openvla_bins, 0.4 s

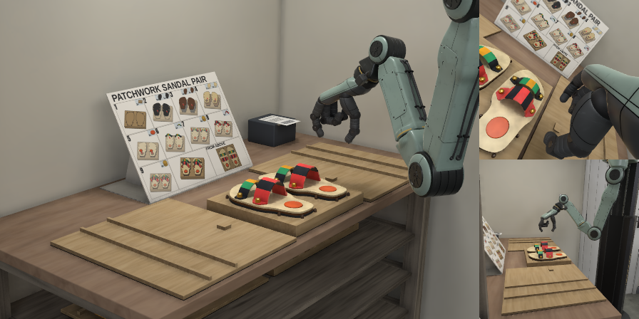R 244 -62 1953, -2 95 30, -78 -20 60, 42, tips 19 14 143, 19 98 145, 8 52 90, -13 48 79. Base. Camera 673, 1 -96 -29

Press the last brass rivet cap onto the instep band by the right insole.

done
